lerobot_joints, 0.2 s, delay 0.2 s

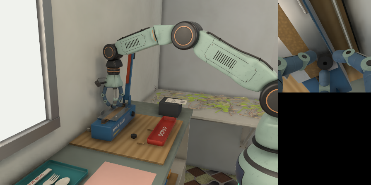R joints 9 47 55 1 69 45, 632 -107 106, 1 -1 -100, 57 -82 1, 29, tips 0 -23 146, 20 11 146, -19 11 146. Torso joints 264. Base. Camera 171 836 456, 32 -91 -27, -94 -34 3
{"j1.pos": 9.4, "j2.pos": 46.7, "j3.pos": 55.1, "j4.pos": 1.1, "j5.pos": 69.1, "j6.pos": 45.5, "grip.pos": 20, "thumb_x.pos": 0.0, "thumb_y.pos": -22.5, "thumb_z.pos": 146.1, "index_x.pos": 20.0, "index_y.pos": 11.1, "index_z.pos": 146.2, "middle_x.pos": -19.2, "middle_y.pos": 10.8, "middle_z.pos": 146.2, "t1.pos": 263.8, "forward.pos": 0.0, "left.pos": 0.0, "turn_left.pos": 0.0}

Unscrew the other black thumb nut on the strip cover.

{"j1.pos": 9.4, "j2.pos": 46.8, "j3.pos": 54.9, "j4.pos": 1.2, "j5.pos": 69.2, "j6.pos": 48.1, "grip.pos": 17, "thumb_x.pos": 0.0, "thumb_y.pos": -18.5, "thumb_z.pos": 146.1, "index_x.pos": 16.0, "index_y.pos": 9.1, "index_z.pos": 146.2, "middle_x.pos": -15.2, "middle_y.pos": 8.8, "middle_z.pos": 146.2, "t1.pos": 263.8, "forward.pos": 0.0, "left.pos": 0.2, "turn_left.pos": 0.0}
